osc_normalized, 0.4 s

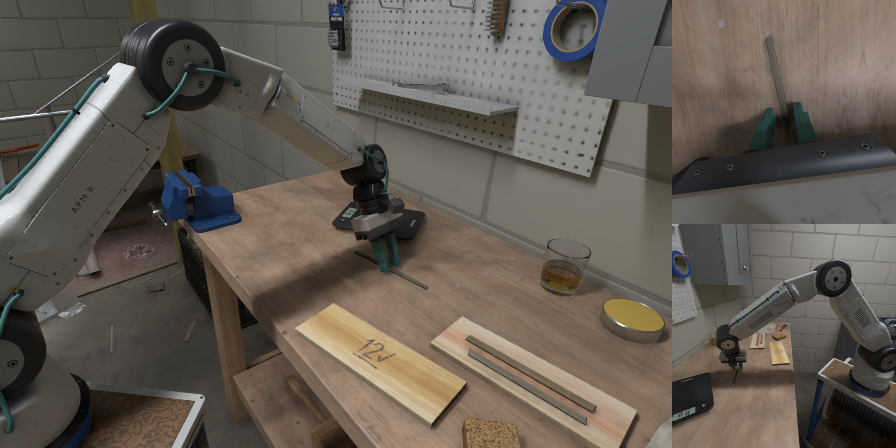R 681 -549 16, -25 -30 -92, -77 64 0, 27. Camera -109 -530 509, 89 11 -45, 12 -99 0

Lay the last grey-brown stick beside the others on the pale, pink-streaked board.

[-0.006, -0.004, 0.060, 0.000, 0.000, 0.000, 0.99]
